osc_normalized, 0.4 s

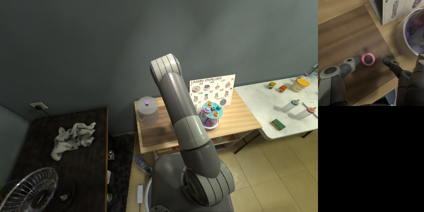R 523 -20 92, 42 -19 -89, -32 -95 6, 66, tips 0 -46 176, 30 125 157, 0 43 178, -30 124 157. Camera 12 158 1035, 57 1 -82, 1 -100 0

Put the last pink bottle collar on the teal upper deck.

[0.014, 0.028, -0.121, 0.015, 0.013, 0.038, 0.13, 0.000, 0.000, 0.000, 0.000, 0.000, 0.000, 0.000, 0.000, 0.000, 0.000, 0.000, 0.000]
